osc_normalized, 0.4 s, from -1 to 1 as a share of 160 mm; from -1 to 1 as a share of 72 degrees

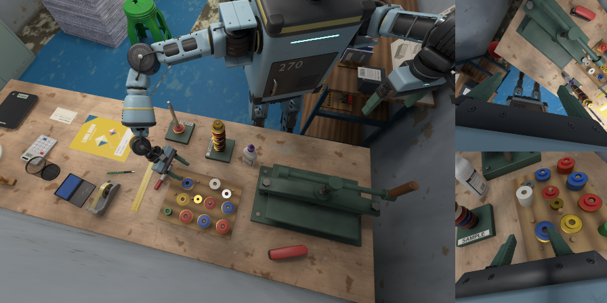R 326 -551 78, 37 60 -71, 85 -53 0, 61. L 427 61 497, 0 0 -100, 0 -100 0, 110. Base. Camera 693 -418 985, -42 7 -91, 20 98 -1

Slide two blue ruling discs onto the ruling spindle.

[0.220, 0.039, -0.005, -0.002, -0.003, -0.037, -0.12, 0.000, 0.000, 0.000, 0.000, 0.000, 0.000, -1.00, 0.000, 0.000, 0.000]
